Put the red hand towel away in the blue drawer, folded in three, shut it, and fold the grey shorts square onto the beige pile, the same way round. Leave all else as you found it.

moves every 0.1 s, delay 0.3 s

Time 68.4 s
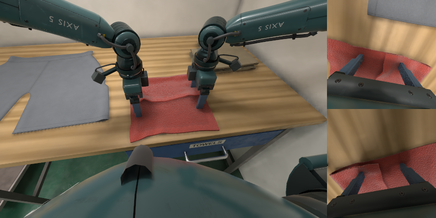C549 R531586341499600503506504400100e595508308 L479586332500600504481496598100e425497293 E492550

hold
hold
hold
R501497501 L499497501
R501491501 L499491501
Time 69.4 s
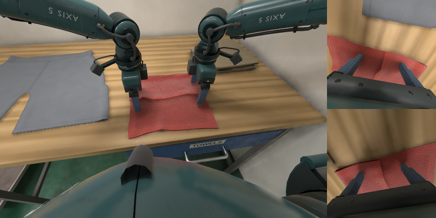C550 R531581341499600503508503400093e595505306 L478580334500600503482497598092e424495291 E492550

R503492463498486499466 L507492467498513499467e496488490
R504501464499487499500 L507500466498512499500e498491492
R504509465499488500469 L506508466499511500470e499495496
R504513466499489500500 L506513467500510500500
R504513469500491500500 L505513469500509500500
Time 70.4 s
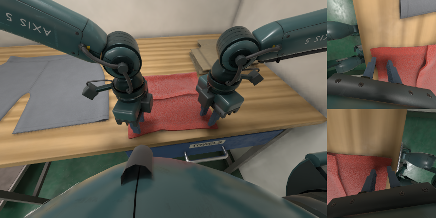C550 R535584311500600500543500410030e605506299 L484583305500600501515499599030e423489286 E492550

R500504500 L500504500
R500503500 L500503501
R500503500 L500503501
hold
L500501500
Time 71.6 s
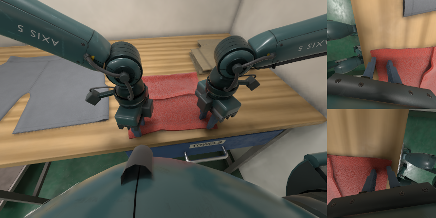C550 R534587312500600500543500410020e604506301 L484586306500600500515500599022e424490288 E492550

R499502504500500500495 L500502504500500500494
R499502503500500500495 L501502504500500500495
R499502502
hold
L500502501
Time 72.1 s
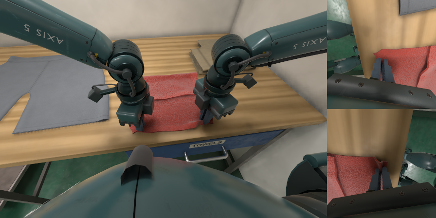C550 R534587313500600500543500410005e603506301 L484586308500600500515500599002e424491289 E492550

R500502501500500500490
hold
hold
L500498501
L500494501500500500540
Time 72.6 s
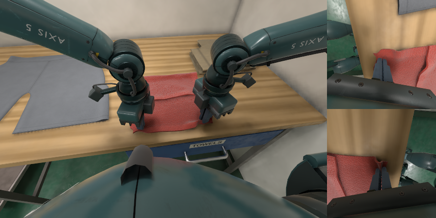C550 R533587314500600500543500410004e603506302 L485586308500600500515500599001e424491289 E492550

L499493501500500500540
L498495500500500500540
L498497500
hold
L500500500
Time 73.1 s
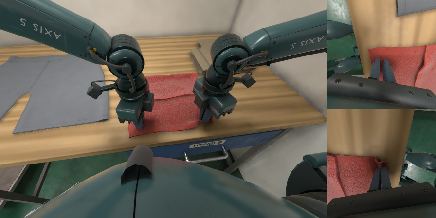C550 R533587314500600500543500410004e603506302 L484584308500600500515500599024e423490288 E492550

hold
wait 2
L499504498499500500497
L499507496498500500500
L499506497
L500504499
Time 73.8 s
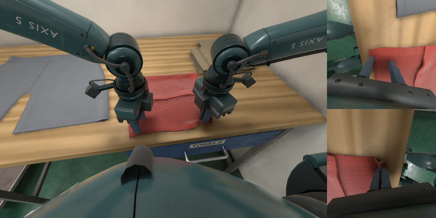C550 R533587314500600500543500410004e603506302 L484584308500600500515500599042e423490288 E492550

hold
L500502500
L500503500
L500503500
L500503500
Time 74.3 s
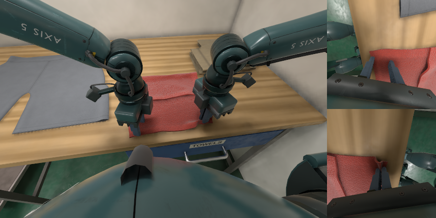C550 R533587314500600500543500410004e603506302 L484586307500600499515501599039e423491288 E492550

L500503501499500500493
L500503502
L500503502499500500492
L500503503
L500503503500500500494
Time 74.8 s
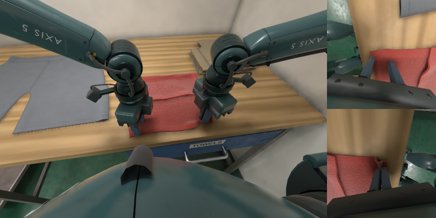C550 R533587314500600500543500410004e603506302 L484586307500600499515501599032e423492289 E492550

L500503504
L500503503499500500493
L500503504
L500503504499500500495
L501503505
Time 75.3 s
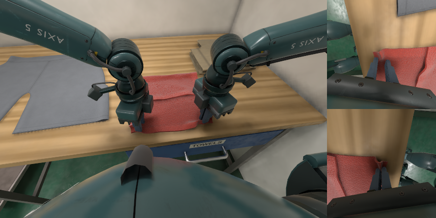C550 R533587314500600500543500410004e603506302 L484586309501600499515501599014e423492289 E492550

L500503504
L500503503
hold
hold
hold
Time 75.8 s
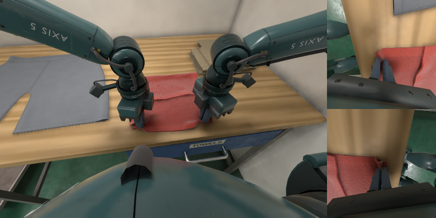C550 R533587314500600500543500410004e603506302 L484586311501600498515502599009e423493290 E492550

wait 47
R500492502498500500500 L500494503499499500500
R500482503497501500500 L499485504498499500500
R499478505497501500500 L499481505497499500495
R499478507497501499500 L499481506497499500500
R499480509496501499500 L499482508497499500500
R498481511496501499500 L498483510497499500500
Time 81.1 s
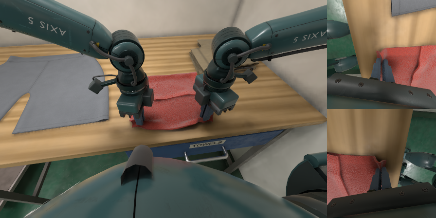C550 R533582314500600497542498409004e603505300 L484582311501600496514504599007e422492288 E492550

R498482514497501499500 L498484512497499500500
R498483516497501499500 L498485513497499500500
R498485517497501499500 L498487515497499500500
R498487518497501499500e490495504 L498488516496498500500
R498489520497502500500e488495505 L497490517496498500500
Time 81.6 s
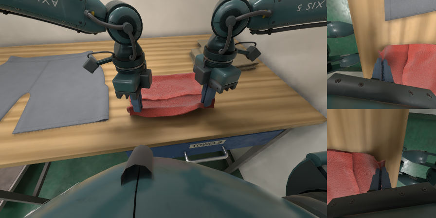C550 R533571321502600491540491409004e600502301 L483572317501600490512510599004e421492288 E492550

R498490521496502500500 L497492518497499500500
R497493522496501499500 L497493519497499500500
R497496522497501499500 L497495519497499500500
R497498522497501499500 L497498519497499500500
R498499522497501499500 L497500519497499500500
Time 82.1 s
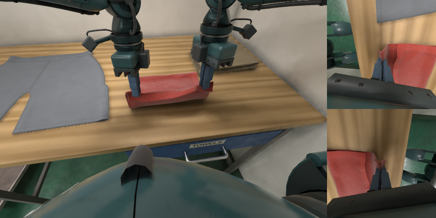C550 R531564331502599485538485409004e594501304 L482566326502599484510516598004e423495291 E492550

R497502522497501499500 L497502519497498500500
R498505521497501499500 L498503519497498500500
R498507520497501499500 L498506517497499500500
R498509519497502499500 L498508516497499500500
R498511518497502499500 L497509515497499500500
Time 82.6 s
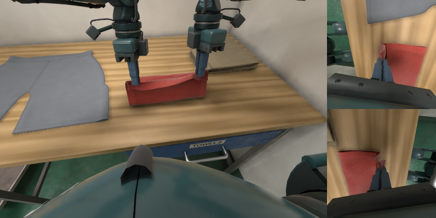C550 R529564343503598479536479409004e586503310 L480566336503598478508521597004e428500295 E492550

R498513516496501499500 L497511514496499500500
R498515514496501499500 L498513512496498500500
R498516512497501499500 L498514511497498500500
R499517509497501499500 L499515509497499500500
R500519507497501499500 L499517506497499500500
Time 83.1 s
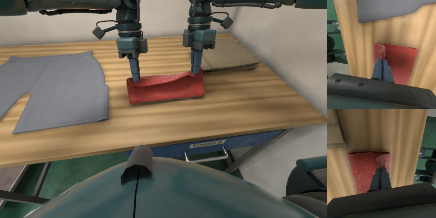C550 R528569353504596473534473410004e577509316 L479570344504596472506527596004e433509300 E492550

R500520505497501499500 L499518504497499500500
R500519503497501499500 L499516503497499500500
R500512502 L500510501
R500504501499501500500 L500504500
R500500500
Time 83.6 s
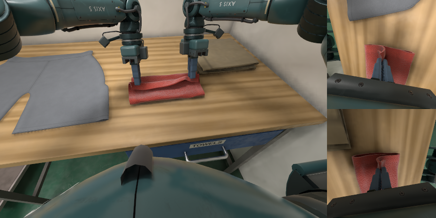C550 R528580357505594467531467411004e572516319 L478580348505594467504533594004e437517303 E492550

hold
hold
hold
R500500503 L499500503
R499500506500500500510 L499501506500500500510
R499500507502500500500 L499502507501500500500
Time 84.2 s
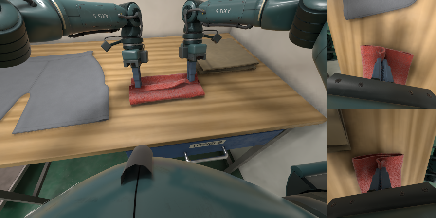C550 R528581358505594466531466411004e572517319 L478581349505594467504533594004e437517304 E492550

R499500507504500500511 L499501507504500501513
R499500509506500501500 L499500509507500501500
R499500511508500501506 L498499511509500501506
R498499513510500501500 L498499513510500501500
R498499514512500502504 L498499514511500501504
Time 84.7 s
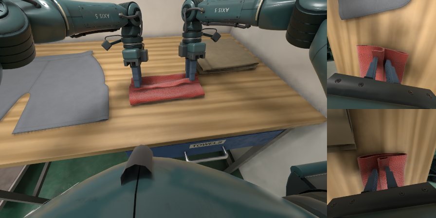C550 R527581361504596471531471409022e571517320 L478581352504596472504528596022e438518304 E492550

R498499515512500502500 L498499515511500502500
R498499515511500501500 L498499515511500502500
R498498514511500501500 L499498514511500501500
R498495513510500502500 L498495513510500501500
R499489509508500502500 L498489510508500501500
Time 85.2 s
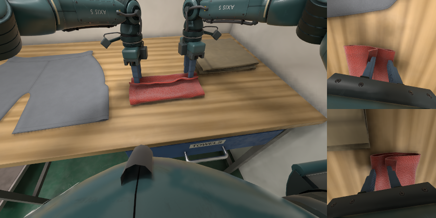C550 R526581369502600491531491406032e574514318 L476581360501600491503509600032e436513302 E492550

R499482505507500501500 L499483505507500501500
R500475498506500501500e507482492 L500475498506500501500
R501472493505500501500 L501472493505500501500
R501481494 L501481494
hold
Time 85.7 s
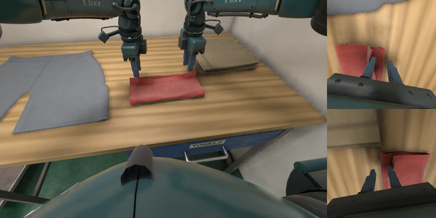C550 R525573372499600506531506405032e577508315 L476573363499600506503494600032e434506299 E492550

hold
hold
R501507487498497499504 L504507488498502500504e498497498
R501515474495495499508 L507515477496505499508e495496498
R502519469494494499500 L507518472494506499500
